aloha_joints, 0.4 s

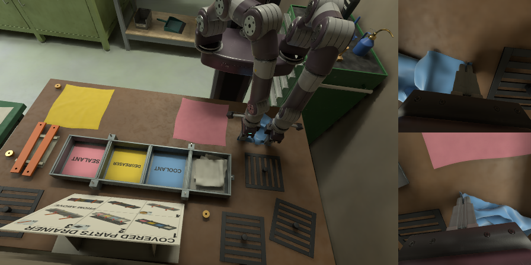R joints -32 42 28 91 0 19 -59, 395 17 31, 0 1 -100, -100 0 0, 2. L joints -8 37 37 97 0 10 -87, 396 140 15, 0 0 -100, 100 -9 0, 2. Torso joints 798. Base. Camera 890 -208 812, -53 2 -85, -9 99 8
[-0.146, 0.643, 0.637, 1.691, -0.001, 0.170, -1.510, 0.03, -0.552, 0.741, 0.484, 1.584, 0.006, 0.325, -1.026, 0.03, 0.798, 0.000, 0.000, 0.000]

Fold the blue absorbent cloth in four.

[-0.135, 0.556, 0.620, 1.749, 0.004, 0.215, -1.512, 0.02, -0.553, 0.701, 0.479, 1.610, 0.005, 0.344, -1.022, 0.01, 0.798, 0.000, 0.000, 0.000]
